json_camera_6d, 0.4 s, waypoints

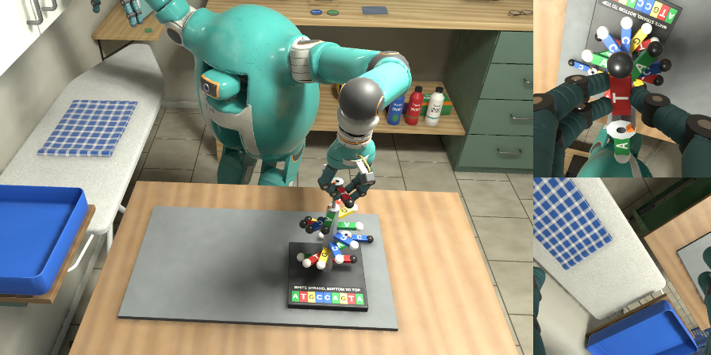R -392 -426 1278, -1 77 64, 83 36 -43, 126, tips 0 -75 146, 12 74 147, -12 74 147. L 153 30 981, -1 68 74, -97 17 -17, 12, tips 0 14 145, 12 -16 146, -12 -14 146. Base. Camera 949, 0 -77 -64
{"right": {"position": [-0.392, -0.426, 1.278], "rotation": [0.556, -0.528, 0.642, 0.831, 0.358, -0.426], "gripper": 0.126, "thumb": [0.000, -0.075, 0.146], "index": [0.012, 0.074, 0.147], "middle": [-0.012, 0.074, 0.147]}, "left": {"position": [0.153, 0.030, 0.981], "rotation": [0.242, 0.715, -0.656, -0.970, 0.173, -0.169], "gripper": 0.012, "thumb": [0.000, 0.014, 0.145], "index": [0.012, -0.016, 0.146], "middle": [-0.012, -0.014, 0.146]}, "base": [0.000, 0.000, 0.000]}

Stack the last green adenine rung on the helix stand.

{"right": {"position": [-0.392, -0.427, 1.278], "rotation": [0.556, -0.528, 0.642, 0.831, 0.358, -0.426], "gripper": 0.126, "thumb": [0.000, -0.075, 0.146], "index": [0.012, 0.074, 0.147], "middle": [-0.012, 0.074, 0.147]}, "left": {"position": [0.151, 0.039, 0.989], "rotation": [0.197, 0.721, -0.665, -0.980, 0.144, -0.134], "gripper": 0.000, "thumb": [0.000, 0.000, 0.139], "index": [0.012, -0.006, 0.142], "middle": [-0.012, -0.002, 0.142]}, "base": [0.000, 0.000, 0.000]}
